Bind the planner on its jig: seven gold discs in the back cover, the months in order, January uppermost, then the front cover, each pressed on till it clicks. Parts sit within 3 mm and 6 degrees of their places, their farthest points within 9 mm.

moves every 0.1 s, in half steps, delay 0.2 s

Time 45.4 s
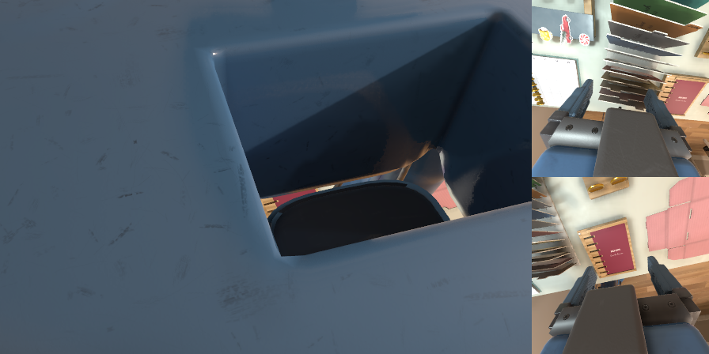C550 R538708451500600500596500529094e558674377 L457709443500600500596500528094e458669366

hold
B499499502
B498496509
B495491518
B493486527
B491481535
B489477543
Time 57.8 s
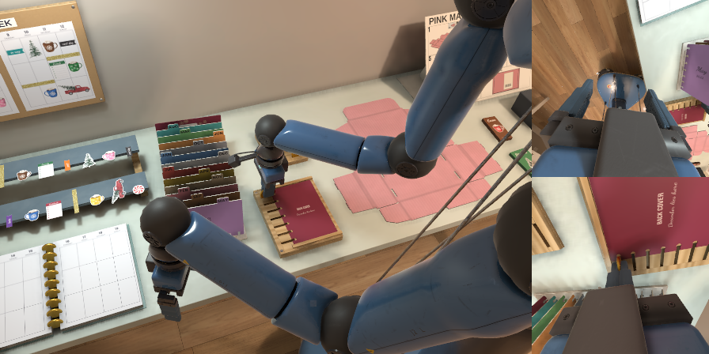C550 R511751450500600500535500406004e581675418 L470708355500600500516500599094e539669323

R502532499
hold
hold
R502522499
R500514500
R500506500
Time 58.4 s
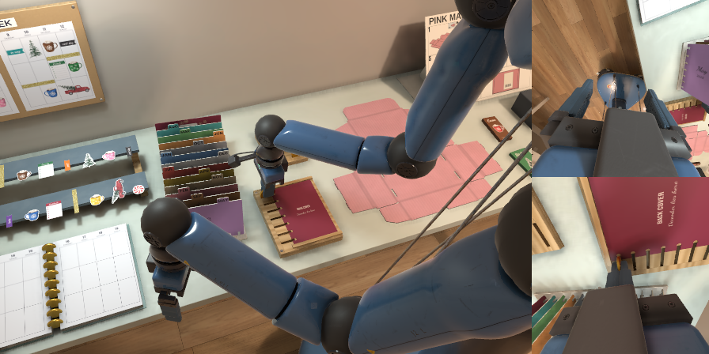C550 R511751450500600500535500406004e581675418 L469709355500600500516500599094e539669323

R500502500500500500510
R500502500500500500509
hold
hold
R500496500
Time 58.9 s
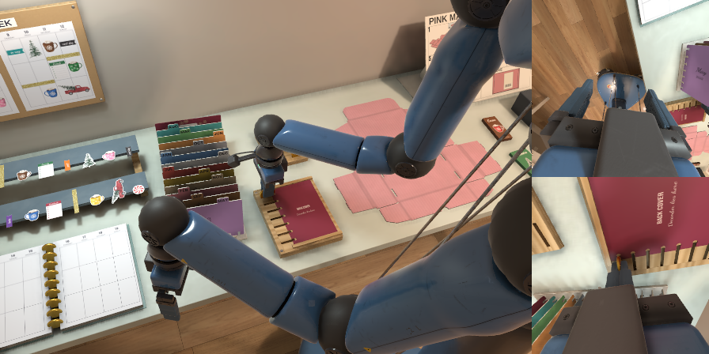C550 R511751450500600500535500406014e581675418 L469709356500600500516500599094e539669323

R500486500
R500476500
R500460500
R502446504500500500505
R503448523
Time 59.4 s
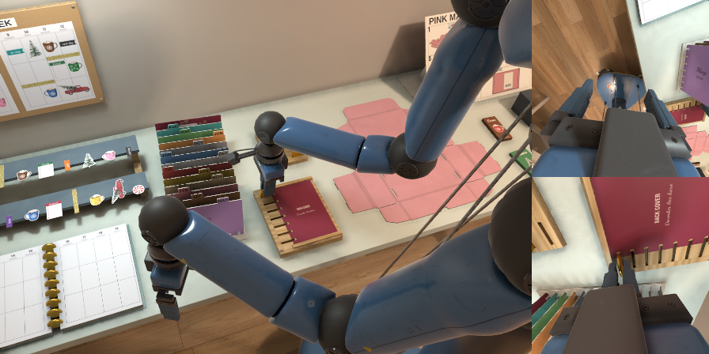C550 R511746450500600500535500406013e582675417 L469709356500600500516500599094e539669323

R505456547
R507466568
R509476582
R509484591
R508490594
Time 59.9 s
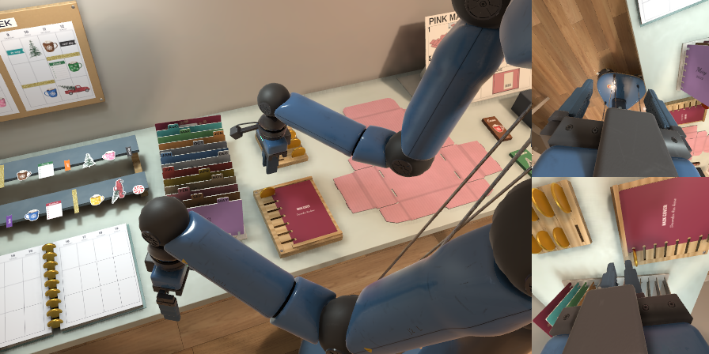C550 R512735464500600500535500406018e579675420 L469709356500600500516500599094e539669323

R510498593
R509506587
R509512572
R507520555
R504530531
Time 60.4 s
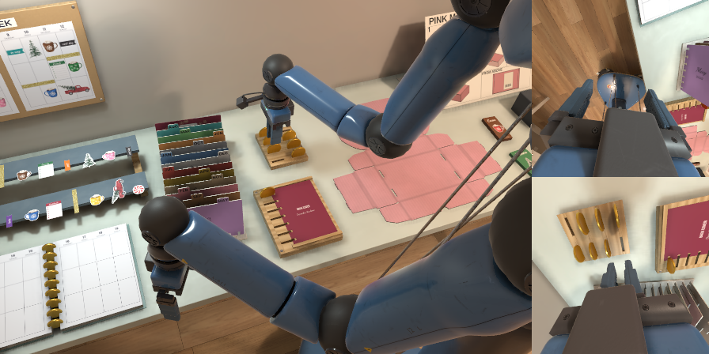C550 R515735488500600499535499406018e571672431 L469709356500600500516500599094e539669323

R501534511
R500524500
R499512498
hold
hold
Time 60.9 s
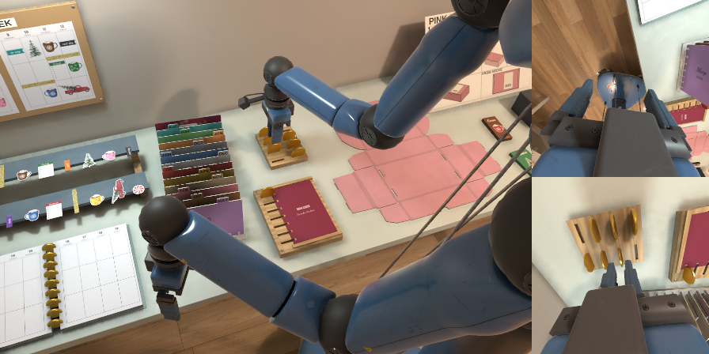C550 R515742492500600500535500406018e569671434 L469709356500600500516500599094e539669323

hold
R500520500
R499540498
R499546498
R499542498
R500526500
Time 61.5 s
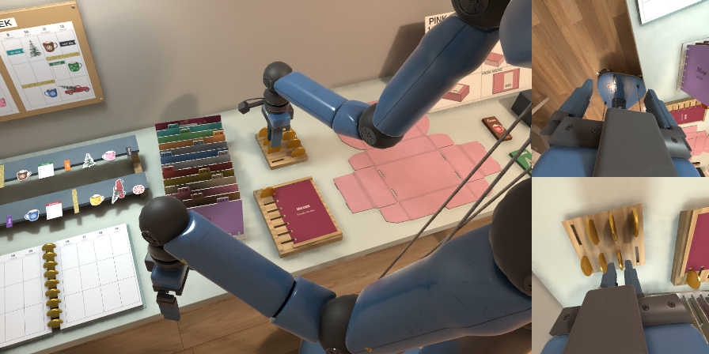C550 R515748492500600500535500406018e568671435 L469709356500600500516500599094e539669323

R500508500
hold
R502500499500498500482
hold
hold
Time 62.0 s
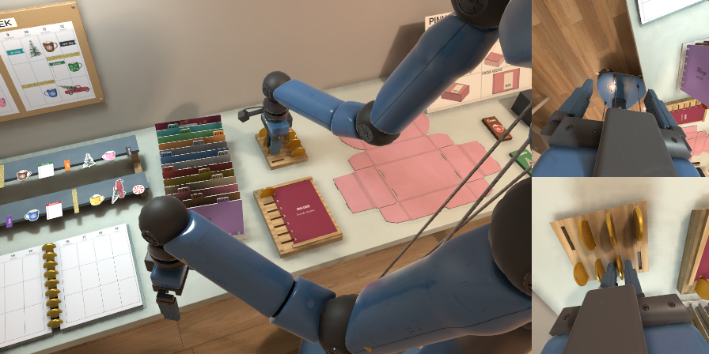C550 R515752492500600500535500406018e567671436 L469709356500600500516500599094e539669323

R500498500
hold
hold
hold
hold
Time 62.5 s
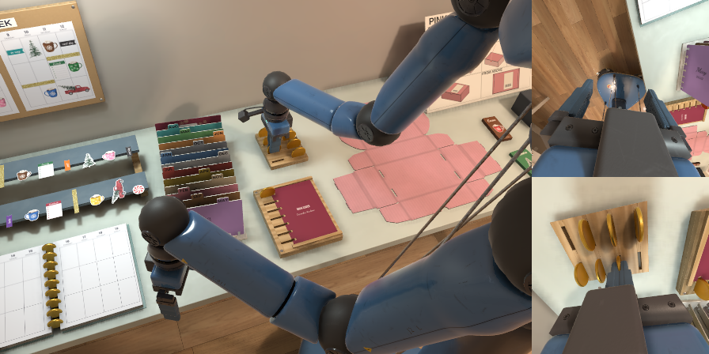C550 R515752492500600500536500407004e567671436 L469709356500600500516500599094e539669323

R500488500
R500472500
R500452500
R500438496
R499440471
R498450445
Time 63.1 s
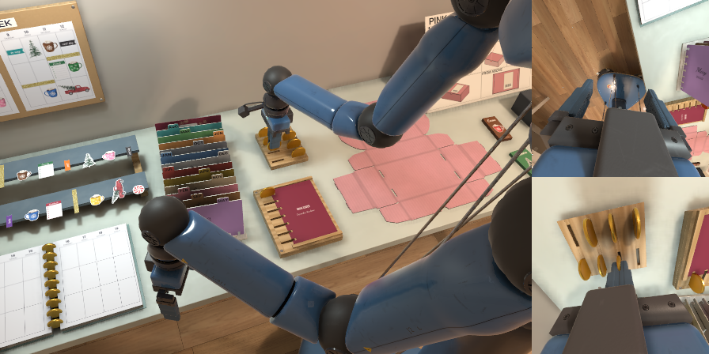C550 R515745492500600500536500407004e569671434 L469709356500600500516500599094e539669323

R499462420500502500500
R498472405
R496484397
R496494393
R497506394
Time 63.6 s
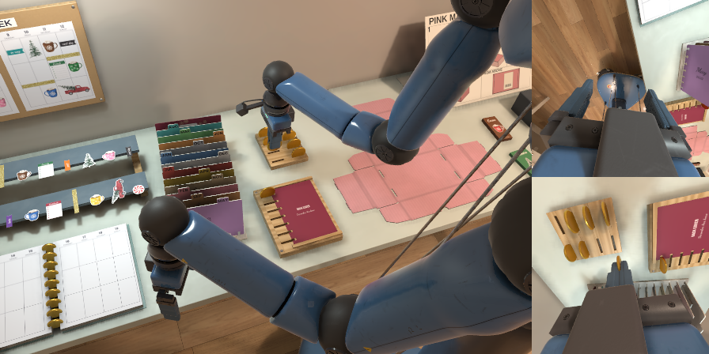C550 R514733473500600501535501406004e578674422 L469709356500600500516500599094e539669323

R496518402
R496532415
R498542432
R499550462
R499552489
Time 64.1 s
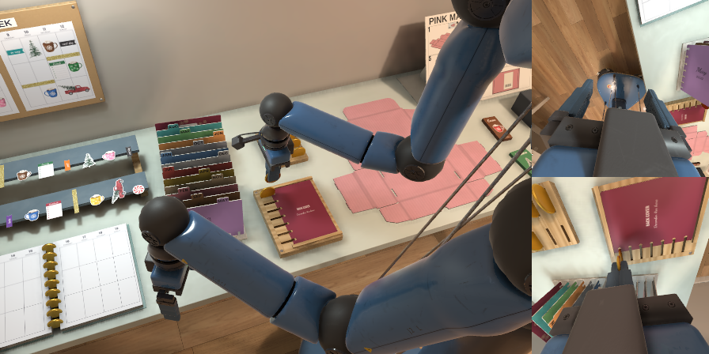C550 R513738447500600501535500406004e587675415 L469709356500600500516500599094e539669323

R500536500
R500516500
R500504500
hold
hold
